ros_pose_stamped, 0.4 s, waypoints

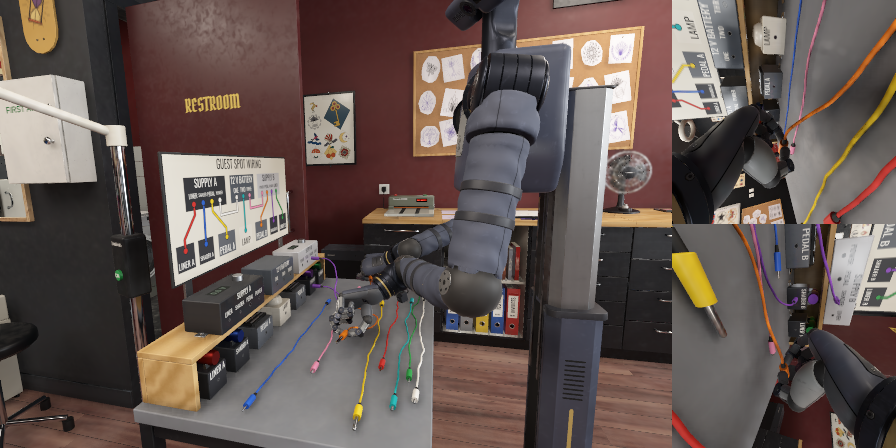R 391 -317 37, 22 -71 -67, 97 24 6, 3, tips 17 34 106, 18 58 108, 7 45 62, -10 42 56, -22 42 51. L 383 132 43, 19 71 -68, -98 20 -7, 3, tips 17 -34 106, 18 -59 108, 6 -45 62, -10 -42 56, -22 -41 51. Base. Camera 194 898 435, 25 -96 -16, -97 -25 -3
right_pose: {position: {x: 0.3915, y: -0.3173, z: 0.0371}, orientation: {x: 0.574, y: 0.713, z: -0.227, w: 0.334}}
right_gripper: {position: 0.0031}
right_thumb: {thumb_x: 0.0175, thumb_y: 0.0335, thumb_z: 0.1064}
right_index: {index_x: 0.0183, index_y: 0.0581, index_z: 0.1082}
right_middle: {middle_x: 0.0067, middle_y: 0.0452, middle_z: 0.0625}
right_ring: {ring_x: -0.0098, ring_y: 0.0423, ring_z: 0.0559}
right_little: {little_x: -0.0216, little_y: 0.0417, little_z: 0.0508}
left_pose: {position: {x: 0.3830, y: 0.1320, z: 0.0432}, orientation: {x: -0.591, y: 0.701, z: 0.226, w: 0.328}}
left_gripper: {position: 0.0030}
left_thumb: {thumb_x: 0.0174, thumb_y: -0.0339, thumb_z: 0.1060}
left_index: {index_x: 0.0182, index_y: -0.0586, index_z: 0.1082}
left_middle: {middle_x: 0.0061, middle_y: -0.0452, middle_z: 0.0622}
left_ring: {ring_x: -0.0098, ring_y: -0.0417, ring_z: 0.0561}
left_little: {little_x: -0.0217, little_y: -0.0415, little_z: 0.0508}
base: {forward: 0.0000, left: 0.0000, turn_left: 0.000}

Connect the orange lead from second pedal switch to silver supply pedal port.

right_pose: {position: {x: 0.4004, y: -0.2717, z: 0.0611}, orientation: {x: 0.455, y: 0.793, z: -0.178, w: 0.364}}
right_gripper: {position: 0.0000}
right_thumb: {thumb_x: 0.0175, thumb_y: 0.0386, thumb_z: 0.1044}
right_index: {index_x: 0.0193, index_y: 0.0521, index_z: 0.1051}
right_middle: {middle_x: 0.0067, middle_y: 0.0445, middle_z: 0.0627}
right_ring: {ring_x: -0.0099, ring_y: 0.0435, ring_z: 0.0554}
right_little: {little_x: -0.0212, little_y: 0.0417, little_z: 0.0508}
left_pose: {position: {x: 0.3907, y: 0.1045, z: 0.0760}, orientation: {x: -0.482, y: 0.779, z: 0.177, w: 0.358}}
left_gripper: {position: 0.0000}
left_thumb: {thumb_x: 0.0177, thumb_y: -0.0394, thumb_z: 0.1031}
left_index: {index_x: 0.0190, index_y: -0.0526, index_z: 0.1052}
left_middle: {middle_x: 0.0061, middle_y: -0.0446, middle_z: 0.0624}
left_ring: {ring_x: -0.0098, ring_y: -0.0429, ring_z: 0.0554}
left_little: {little_x: -0.0212, little_y: -0.0410, little_z: 0.0511}
